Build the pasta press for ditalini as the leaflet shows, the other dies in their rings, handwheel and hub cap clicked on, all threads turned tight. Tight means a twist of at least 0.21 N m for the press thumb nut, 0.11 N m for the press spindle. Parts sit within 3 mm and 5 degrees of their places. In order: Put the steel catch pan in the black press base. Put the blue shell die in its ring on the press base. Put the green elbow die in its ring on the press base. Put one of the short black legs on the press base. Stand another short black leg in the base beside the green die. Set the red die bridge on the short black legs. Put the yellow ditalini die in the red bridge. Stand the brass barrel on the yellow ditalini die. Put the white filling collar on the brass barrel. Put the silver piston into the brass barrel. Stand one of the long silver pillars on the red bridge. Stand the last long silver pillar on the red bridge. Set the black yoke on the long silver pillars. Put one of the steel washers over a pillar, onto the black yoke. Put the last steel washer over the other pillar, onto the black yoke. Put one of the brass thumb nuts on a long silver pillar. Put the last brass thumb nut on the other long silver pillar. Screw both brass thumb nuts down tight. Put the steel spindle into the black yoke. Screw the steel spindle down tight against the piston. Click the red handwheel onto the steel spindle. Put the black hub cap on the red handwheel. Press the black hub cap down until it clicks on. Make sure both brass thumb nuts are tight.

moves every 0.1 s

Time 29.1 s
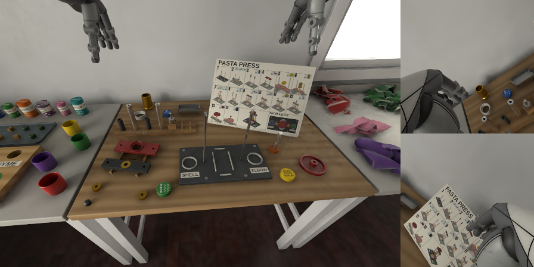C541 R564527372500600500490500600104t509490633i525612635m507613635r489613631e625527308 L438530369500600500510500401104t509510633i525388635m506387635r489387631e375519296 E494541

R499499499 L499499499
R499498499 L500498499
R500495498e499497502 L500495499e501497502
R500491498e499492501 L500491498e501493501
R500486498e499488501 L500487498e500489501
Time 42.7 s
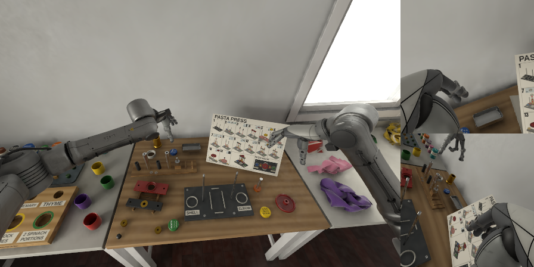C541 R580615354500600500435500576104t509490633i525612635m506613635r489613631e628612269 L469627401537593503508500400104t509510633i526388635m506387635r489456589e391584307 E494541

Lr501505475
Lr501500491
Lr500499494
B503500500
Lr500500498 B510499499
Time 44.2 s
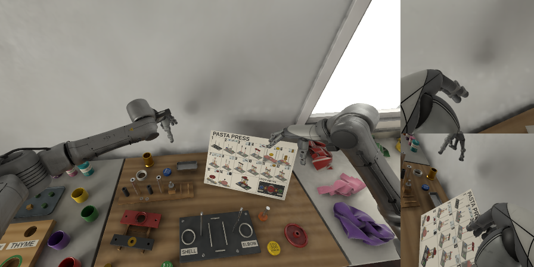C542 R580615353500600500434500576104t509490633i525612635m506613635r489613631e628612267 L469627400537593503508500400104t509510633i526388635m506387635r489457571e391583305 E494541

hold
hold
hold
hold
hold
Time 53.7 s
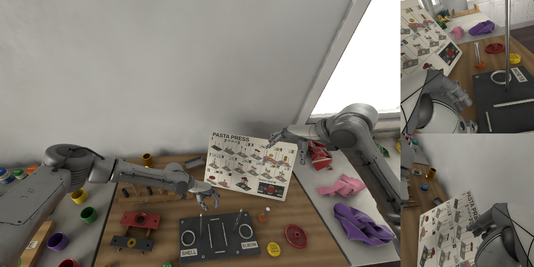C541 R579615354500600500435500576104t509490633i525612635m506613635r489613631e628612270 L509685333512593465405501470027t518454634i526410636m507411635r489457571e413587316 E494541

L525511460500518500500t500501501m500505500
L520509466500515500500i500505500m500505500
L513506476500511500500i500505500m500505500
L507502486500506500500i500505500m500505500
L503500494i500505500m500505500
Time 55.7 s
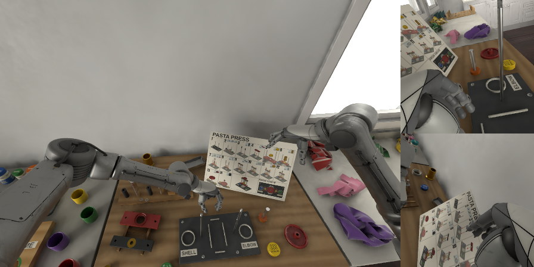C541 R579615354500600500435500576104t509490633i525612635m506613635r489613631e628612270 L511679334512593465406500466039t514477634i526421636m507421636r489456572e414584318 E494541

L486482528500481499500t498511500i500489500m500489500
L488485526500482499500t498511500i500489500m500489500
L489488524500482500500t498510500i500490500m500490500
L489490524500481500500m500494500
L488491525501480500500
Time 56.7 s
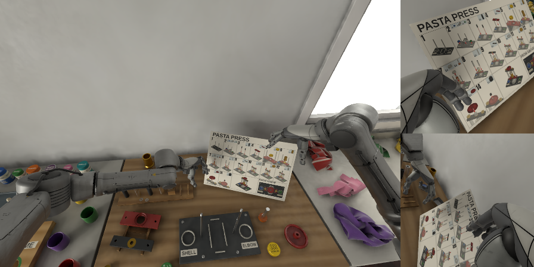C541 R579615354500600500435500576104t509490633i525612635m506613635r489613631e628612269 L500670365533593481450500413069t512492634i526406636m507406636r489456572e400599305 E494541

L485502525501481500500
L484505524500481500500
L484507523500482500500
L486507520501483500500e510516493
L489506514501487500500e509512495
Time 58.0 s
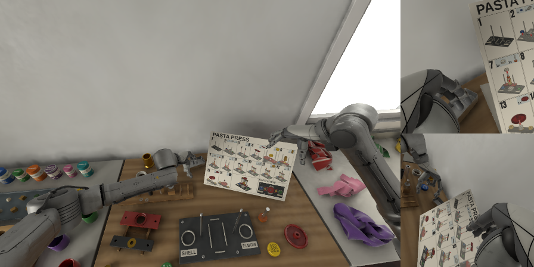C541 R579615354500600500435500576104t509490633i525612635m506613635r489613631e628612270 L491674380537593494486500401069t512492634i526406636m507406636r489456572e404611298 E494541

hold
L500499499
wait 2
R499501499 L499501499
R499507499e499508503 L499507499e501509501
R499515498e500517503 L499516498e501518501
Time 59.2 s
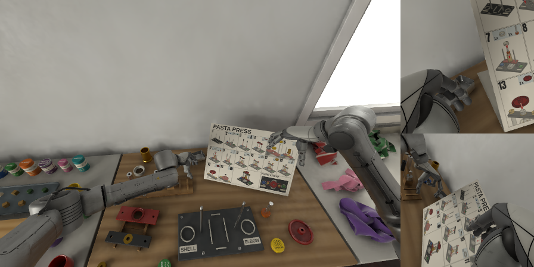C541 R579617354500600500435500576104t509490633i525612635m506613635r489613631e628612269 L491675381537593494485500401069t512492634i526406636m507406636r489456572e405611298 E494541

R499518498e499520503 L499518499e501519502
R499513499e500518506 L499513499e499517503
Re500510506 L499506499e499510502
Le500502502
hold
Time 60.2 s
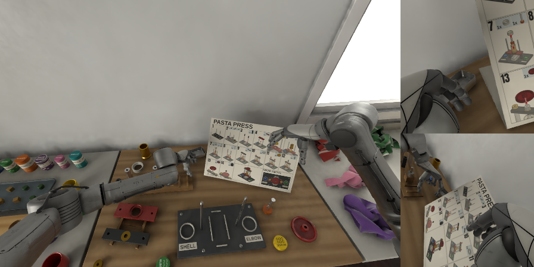C541 R579615354500600500435500576104t509490633i525612635m506613635r489613631e628612270 L491671382537593496490500401069t512492634i526406636m507406636r489456572e404610298 E494541

L492485516501486499500
L489487523501483499500
L487491528500482500500
L486495531500482500500e521499510
L486497531500482500500
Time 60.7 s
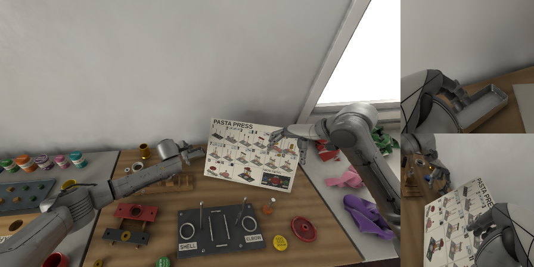C541 R579615354500600500435500576104t509490633i525612635m506613635r489613631e628612270 L485667397537592507520499402069t512492634i526406636m507406636r489456572e411612300 E494541

L487498528501482500500
L490499519501484501500
L493500511501488501500
L497499505501493500500
hold
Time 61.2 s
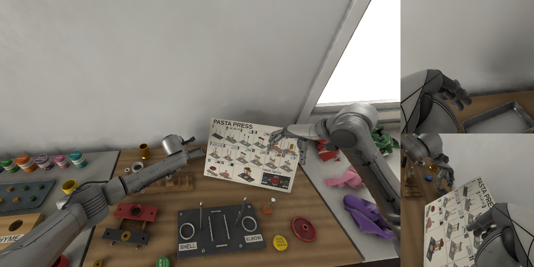C541 R579615354500600500435500576104t509490633i525612635m506613635r489613631e628612270 L481667405535592515541500409069t512492634i526406636m507406636r489456572e420613302 E494541

hold
hold
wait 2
L501505500
L502512501
L504517502499500501500
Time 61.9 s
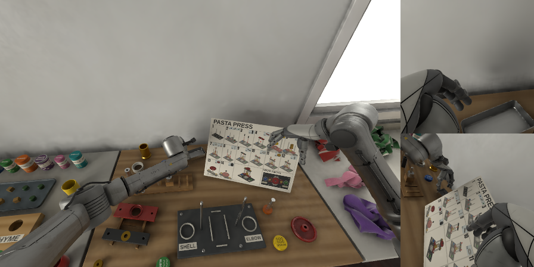C541 R579615354500600500435500576104t509490633i525612635m506613635r489613631e628612270 L482669406535592516541500409069t512492634i526406636m507406636r489456572e422613302 E494541

L506518502
L505515502
L504510501t500498500m500502500
L502505500t501495500i500504500m500505500
L501502499
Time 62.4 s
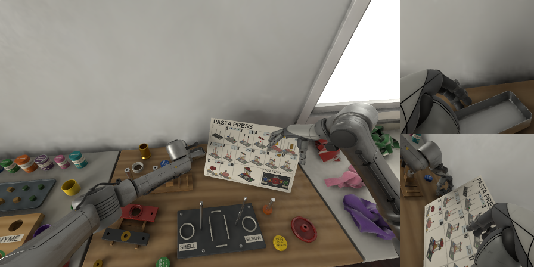C541 R579615354500600500435500576104t509490633i525612635m506613635r489613631e628612270 L484677407534593515541500409066t512490634i526407636m507408636r489456572e428615302 E494541

L499501499t501496500i500504500m500505500
Lt501496500i500504500m500505500
Li500505500m500505500
Lt501497500m500502500
Lt500501500i500505500m500500499
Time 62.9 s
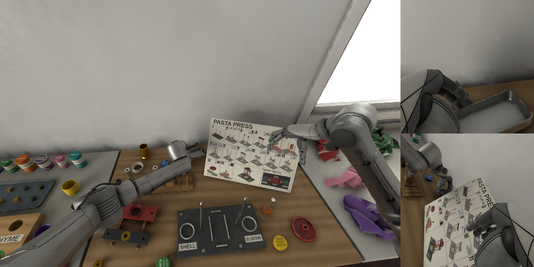C541 R579615354500600500435500576104t509490633i525612635m506613635r489613631e628612270 L484677407534593515541500409056t513486634i526414636m507414636r489456572e429615302 E494541

Lt500496499i500502499m500503499
Lt501487498i499505499m500507498r500500497
Lt502478497i499508499m500510498
Lt501477497i499510499m500511498r500500497
Lt501478497i499512499m500512498r500500497
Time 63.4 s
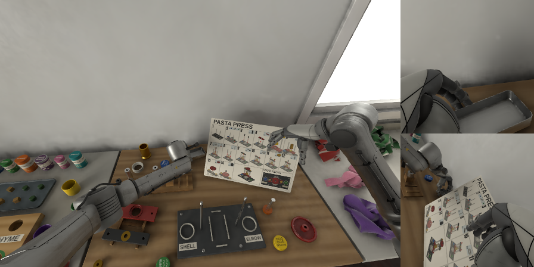C541 R579615354500600500435500576104t509490633i525612635m506613635r489613631e628612270 L484677407534593515541500409053t513484634i526415635m507415635r489456568e429615302 E494541

Lt501478496r500500497
Lt501478496r500500497
Lt501478496r500500497
L499497498t501478496r500499497
L499491498t501478496r500499497e496495504
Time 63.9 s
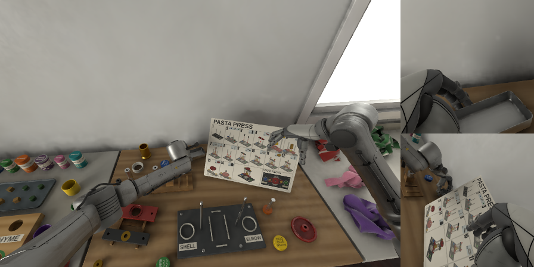C541 R579615354500600500435500576104t509490633i525612635m506613635r489613631e628612270 L484677407534593515541500409052t513484634i526415636m507415635r489456563e429615302 E494541

L499484498t501478496r500499497
L498475496500503500500t501478496r500499498
L497470493500507500500t501478496
L494475487500512499500t501478496r500498499
L491483481500516499500t501478496m499512497
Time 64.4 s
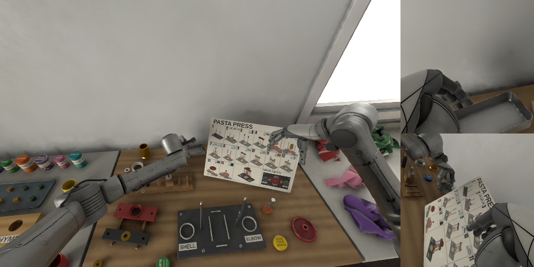C541 R579615354499600500435500576104t509490633i525612635m506613635r489613631e627612270 L483665403536593511529500404052t513484634i526415636m507415635r489454560e418611303 E494541

L490488478500518499500t501478496e464489496
L491489478500519500500t501478496e465485497
L492489478500520500500t501478496e468483498
L493490476500520499500t501477496e470482498
L495490475500519499500t501477496
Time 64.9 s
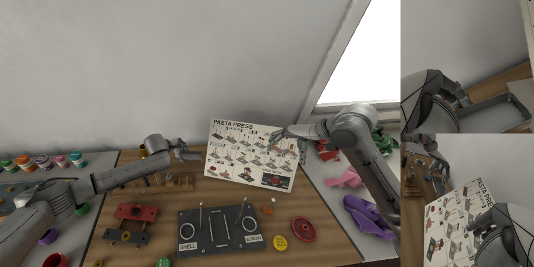C541 R579615354499600500435500576104t509490633i525612635m506613635r489613631e628612270 L479660391537593499495501400052t513484634i526415636m506416635r489453560e400605300 E494541

L498492474499519499500t501477496
L502494473499519500500t501477496
L505496472499519500500t501477496
L508497471500519499500t501477496
L511499470500519499500t501477496
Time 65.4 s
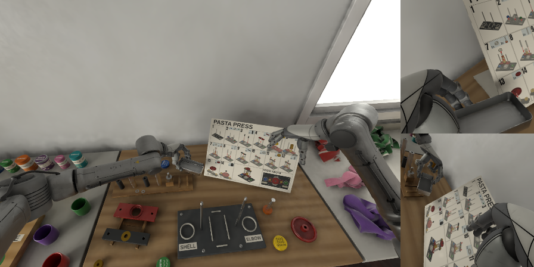C541 R580615354500600500435500576104t509490633i525612635m506613635r489613631e628612270 L482659376534593486461501408052t513484634i526415636m506416635r489453560e390596300 E494541

L514500469499519500500t501477496
L517502468499519500500t501477496e500481512
L519503468500519499500t501477496
L520504468500519499500t501478496
L521504467499519500500t501478496
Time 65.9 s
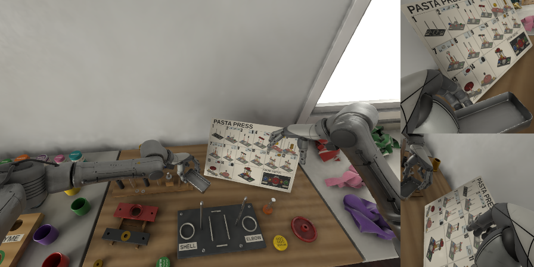C541 R580615354500600500435500576104t509490633i525612635m506613635r489613631e628612270 L491660359528593475432501427052t513484634i526416636m506416635r489453560e389588304 E494541

L521505467499519500500t501477496
L523506466500519500500t501477496
L523506466500519500500t501477496
L524507465499519500500t500478496
L525507465499519500500t500478496
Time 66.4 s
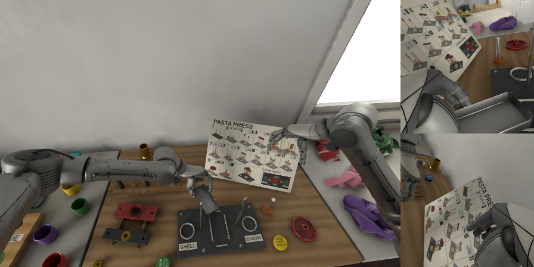C541 R579615354500600500435500576104t509490633i525612635m506613635r489613631e628612270 L503664341517593467411500454052t513484634i526416636m506416635r489453560e397585311 E494541

L526508464500519500500t500477496
L526508464500519499500t500477496e527502511
L525508465500518499500t500477496
L522506469500516500500t500478496
L516505476499512500500t500478496
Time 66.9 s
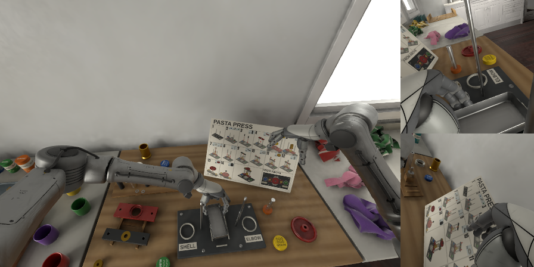C541 R579615354500600500435500576104t509490633i525612635m506613635r489613631e628612270 L516669323506593464401500485052t513484634i526416636m506416635r489453560e410587316 E494541

L510502485499507500500t500478496
L504500492500503500500t500477496
Lt500477496
Lt500478496
Lt500478496m500512497
Lt500478496
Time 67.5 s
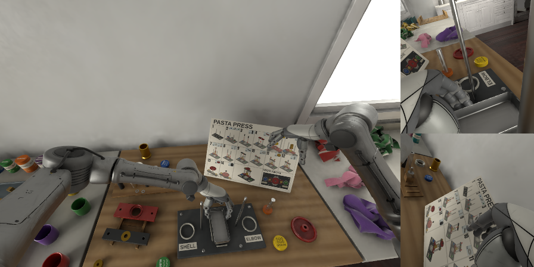C541 R579615354500600500435500576104t509490633i525612635m506613635r489613631e628612270 L518670321504593463401500490052t513484634i526416636m507416635r489453560e413588316 E494541

L500501500t500477496
L500504500499500500500t500477496
L500507500499500501500t500477496
L499509500t500477496
L499508499t500477496
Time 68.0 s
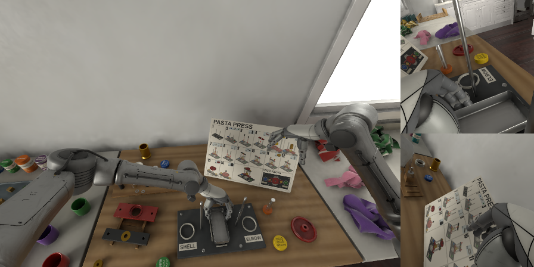C541 R579615354500600500435500576104t509490633i525612635m506613635r489613631e627612270 L518673321504592462401500490052t513485634i526416636m507416635r489453560e415590316 E494541

L499505499500499500500t500478496
L498506500t500477496i499510498
L498506501t500477496
L499506498t500477497
L499505496t500477496m499511498
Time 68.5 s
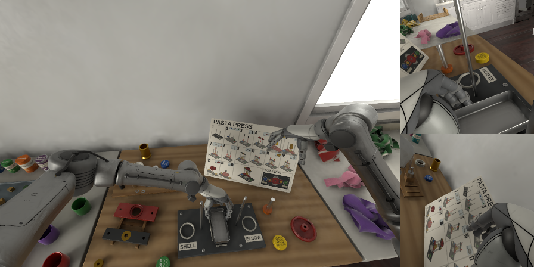C541 R579615354500600500435500576104t509490633i525612635m506613635r489613631e628612270 L518674322504592462401499489052t513485634i526417635m507416634r489453560e415591316 E494541

Lt500477496i499509499
L498502499t500476496
Lt500476496
Lt500476496
Lt500476496
Lt500476496
Lt500482498i499506500m500508499
Lt500494500i500502500m500503500
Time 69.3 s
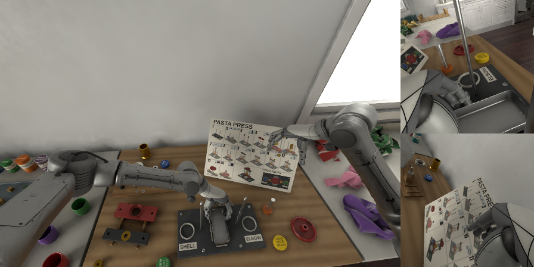C541 R579615354500600500435500576104t509490633i525612635m506613635r489613631e628612270 L518674321504592462401500489053t513485634i526417635m507416635r489453560e415591315 E494541

Lt500501500i500499500m499500500
L499501498m500499500
Li500499500
Lt500500499i500499500m500498501
Lt500502500i500497500m500496501
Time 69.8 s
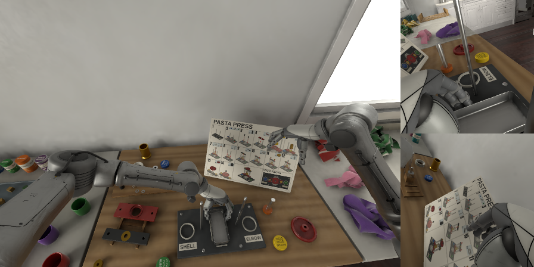C541 R579615354500600500435500576104t509490633i525612635m506613635r489613631e628612270 L518674321504592462401500489056t512488634i526415635m507416634r489453560e415591315 E494541

Lt499505500i500493500m499491501r500501503
Li500493500m499489501r500503506
Lt500501500m499493500r500503507
L499498499m500499500r500502507
L498490500
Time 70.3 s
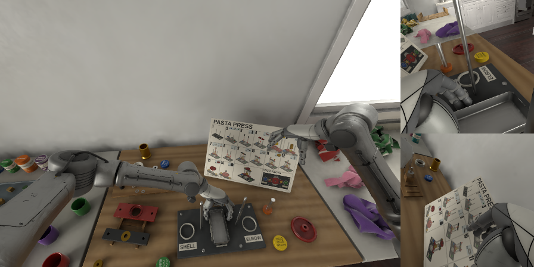C541 R579615354500600500435500576104t509490633i525612635m506613635r489613631e627612270 L518674321504592462401499489069t512492634i526408635m506406635r489456568e415591315 E494541

L497482502t500497500i499502500r500500504
L490478514502498500500t501495500i499504500m500504500r500500502e491482505
L481479527503496501500i499502500m500502500r500500501e487480504
L475481535504495501500t501489500i500505500m500506500r500500498e485482502
L473483539504495500500t500499500i500501500m500502500r499500500e486485501
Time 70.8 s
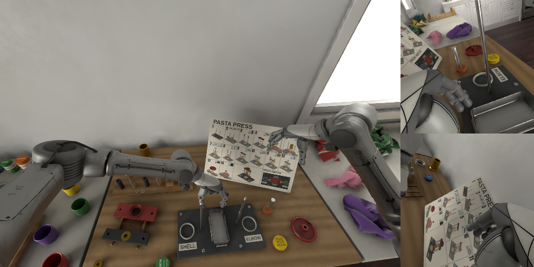C541 R579615354500600500435500576104t509490633i525612635m506613635r489613631e627612270 L511665332505594466401499484059t513485634i525411635m507410635r489457571e409582317 E494541

L473486541504494500500r500500501
L472488541505493501500r500500501
L471490541506493502500
L471492540506493502500t500501500
L470495539506493502500e493493499
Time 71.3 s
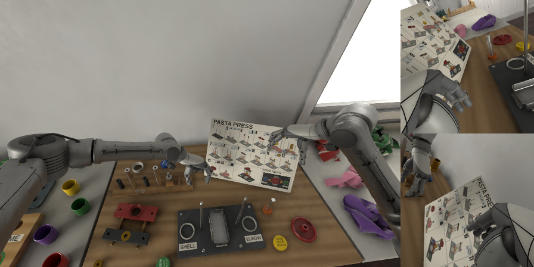C541 R579615354500600500435500576104t509490633i525612635m506613635r489613631e628612270 L497659355507597475404499472059t513487634i525412635m507411635r489457571e402577316 E494541

L468498539506492502500e493494498
L466501537507490502500e492497497
L464505534508489503500e490499495
L462507532508489504500e491500495
L460509530508489504500e491501495
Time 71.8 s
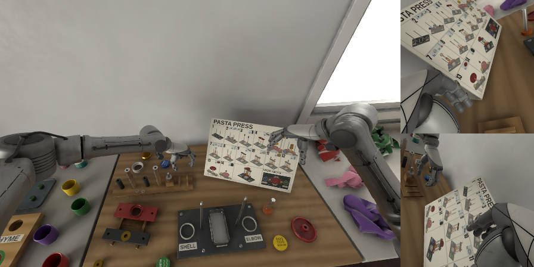C541 R579615354500600500435500576104t509490633i525612635m506613635r489613631e628612270 L479660376505599488411499455059t512487634i525412635m507411635r489457571e396575314 E494541

L459510528507491503500e492503494
L459510526506492503500e494506494
L459510524505493503500e497507496
L462510521504495502500e499507497
L472507515503497501500
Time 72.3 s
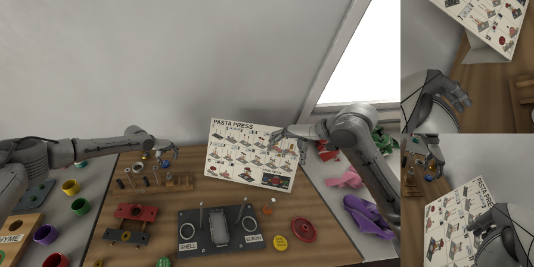C541 R580615354500600500435500576104t509490633i525612635m506613635r489613631e628612270 L457666390501600498418500443059t512487634i525412635m507411635r489457571e393577311 E494541

L482504509502498501500
L492501503
hold
hold
L500504499
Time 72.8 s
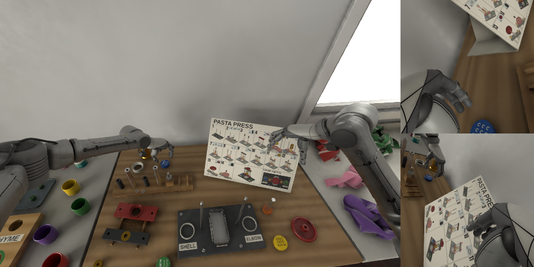C541 R580615354500600500435500576104t509490633i525612635m506613635r489613631e628612270 L452667393501600500419500442059t512487634i525412635m507411635r489457571e393578311 E494541

L499510499
L499517498500500501500
L499520499
L500518499
L499513499t500498500i500502500m500502500
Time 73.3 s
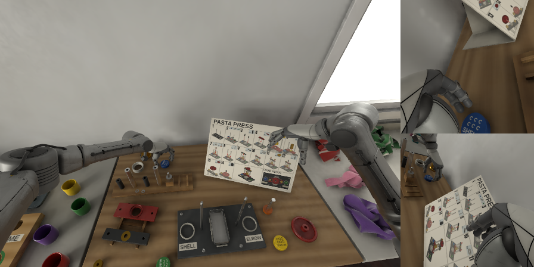C541 R580615354500600500435500576104t509490633i525612635m506613635r489613631e628612270 L452676393500600500419500442059t512487634i525412635m507411635r489457571e397584311 E494541

L500507498501500500500t501495500i500505500m500505500
L499503498
Lt501495500i500505500m500505500
Lt501496500i500505500m500505500
L500499499i500505500m500505500
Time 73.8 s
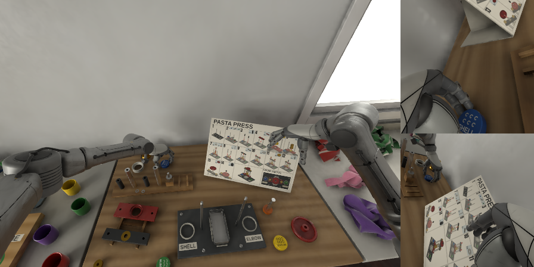C541 R580615354500600500435500576104t509490633i525612635m506613635r489613631e628612270 L452678393500600500419500442046t513481634i525418635m507418635r489457571e398586311 E494541

Lt501497500i500504500m500505500
Lt500501500i500504500m500499500
Lt500496500i500501500m500502500
L499497498t501487498i500504499m500505498r500500498
L499491498t502479496i499508498m500510497r500500497
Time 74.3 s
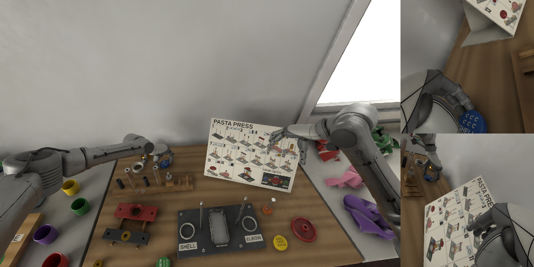C541 R580615354500600500435500576104t509490633i525612635m506613635r489613631e628612270 L452678393500600500419500442043t514480634i526421635m507420635r489457571e398585311 E494541

L500482498t502479495i499510498m500510497r500500497e495487502
L504471493500498500500t502478495i499511498m500512497r500500497
L510463487500496500500t501479496r500500497
L518462477500494500500t501479496r500500497
L525466468499492500500t501479495r500499497
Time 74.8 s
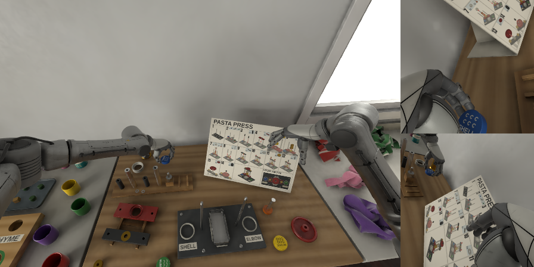C541 R580615354500600500434500576104t509490633i525612635m506613635r489613631e628612269 L456663389499600501422500437041t514479634i526422635m507421635r489456566e389574310 E494541

L528471462499490499500t502478495r500499497
L528475459500488499500t502478495r500499497
L526481456500486499500t502478495r500499497
L524489453500485499500t502478495
L522498451499484499500t502478495r500499498
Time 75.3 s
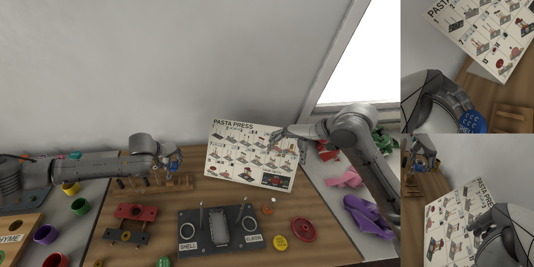C541 R580615354500600500435500576104t509490633i525612635m506613635r489613631e628612270 L471652367500600501438500421041t514479634i526422635m507421635r489455561e381582301 E494541

L520505450499484500500t502478495r500499499
L518511449499484500500t502478495
L516515449500486500500t502478495m499511497r500499500
L514519449500487500500t502478495e512539481
L513521448499488500500t502478495e514537480
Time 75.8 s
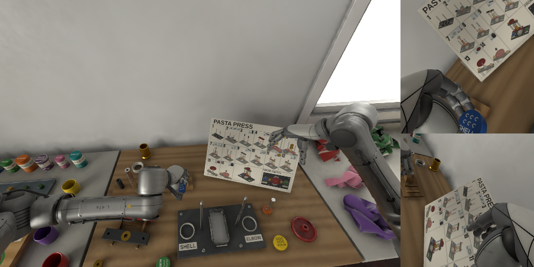C541 R580615354500600500434500576104t509490633i525612635m506613635r489613631e628612270 L480657341501600501462501407041t514479634i526422635m507421635r489453560e385603291 E494541

L512522448499489500500t502478495e516537477
L511522450499490500500t502478495e517537475
L511522452500491501500t502478495e517535475
L510521455500492501500t502478495e517531475
L507515466499494500500t502478495e513522480
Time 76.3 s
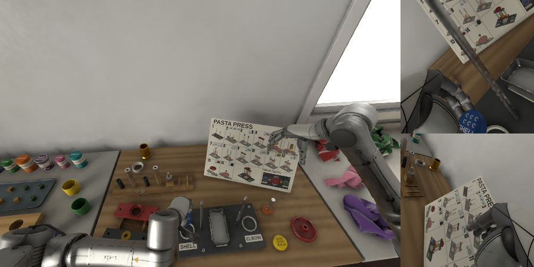C541 R580615354500600500435500576104t509490633i525612635m506613635r489613631e628612270 L486669315501600501480501402041t514479634i526422635m506421635r489453560e393622277 E494541

L504509478499496500500t502478495e508514487
L501504490t502478495e505506495
Lt502478495e502501499
L499500499t502478495
Lt502478495
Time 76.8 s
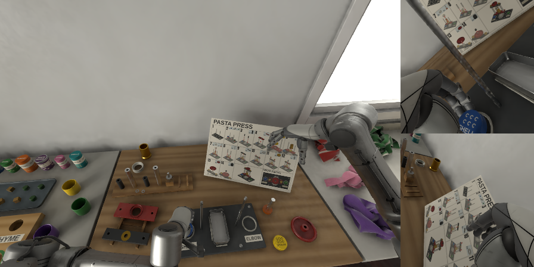C541 R579615354500600500435500576104t509490633i525612635m506613635r489613631e628612270 L487672310500600500484500401041t514479634i526422635m506421635r489453560e395626273 E494541

Lt502478495
Lt502478495
L499500500t502478495
L499502500t502478495
L499504500t502478495
L500506500t502478495m500511497
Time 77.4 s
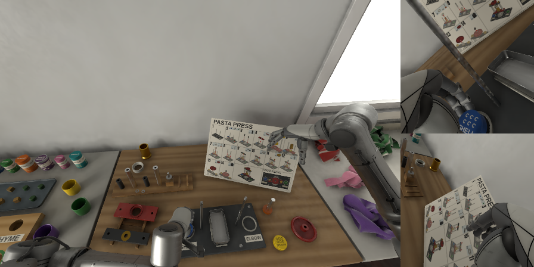C541 R579615354500600500435500576104t509490633i525612635m506613635r489613631e628612270 L487673310500600500484500401041t514479634i526422635m506421635r489453560e395626273 E494541

L500507500500499500500t502478495
L499505500t502478495
L499503499t502478495
Lt502478495
Lt502478495
Lt502478495
L499501499500500500500t502478495
Lt501489498i499505499m500505499
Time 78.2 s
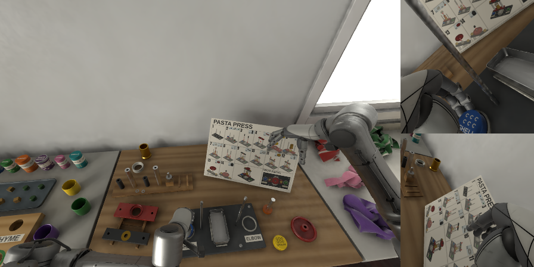C541 R579615354500600500435500576104t509490633i525612635m506613635r489613631e628612270 L487675310500600500484501401040t514479634i526423635m507421635r489453560e395627272 E494541

L499500499t500499500i500499500m500500501
Lt500501500m500499500
L499500499i500499500
Li500499500m500498500
Lt500500499i500498500m500498500
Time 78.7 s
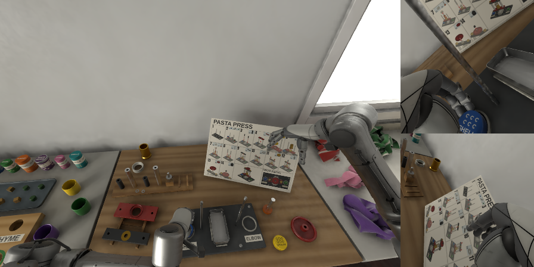C541 R579615354500600500435500576104t509490633i525612635m506613635r489613631e628612270 L487675310500600500484500401044t513481634i526421635m507420635r489453560e395627272 E494541

Lt499504500i500495500m500494500
Lt499507500i500492500m500491500r500502505
Lt499505500m500494500
Lt500502500r500501506
Rr499486501 Lr500501506
